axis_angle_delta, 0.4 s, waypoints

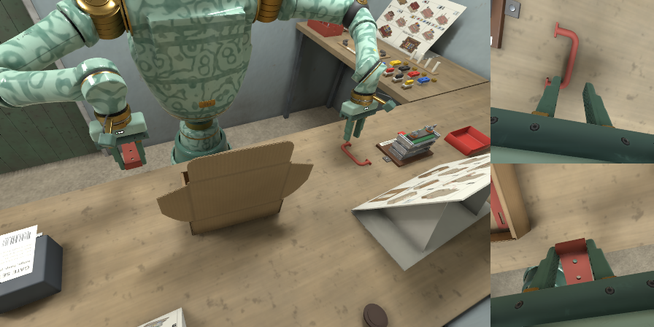R 388 -270 144, 9 0 -100, 0 -100 0, 40. L 458 408 81, 21 -1 -98, 5 -100 2, 33. Base. Camera 880 -206 624, -59 31 -74, 40 91 6

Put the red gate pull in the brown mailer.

right position: 0.0 0.0 0.0; rotation: 0.01 0.99 -0.12 0.1; gripper: 3.0
left position: 2.1 0.5 -6.1
base: 0.0 0.0 0.0
